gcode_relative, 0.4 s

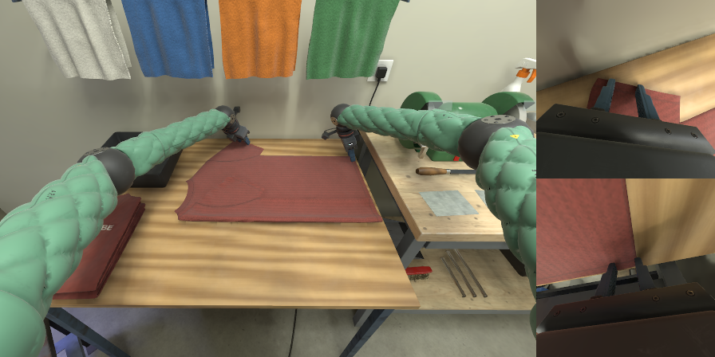R 1013 -361 797, 0 -38 -93, 100 1 0, 32. L 1132 117 797, 47 -29 -84, -52 -85 0, 37. Base. Head 0 41. Camera 150 -1 1433, 75 0 -66, 0 -100 0

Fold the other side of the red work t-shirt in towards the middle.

T1 G91 G1 X-6.7 Y-0.4 Z-0.1 A0.1 B0.2 C0.0 S11.9
T2 G91 G1 X0.0 Y0.0 Z0.0 A0.0 B0.0 C0.0 S20.4
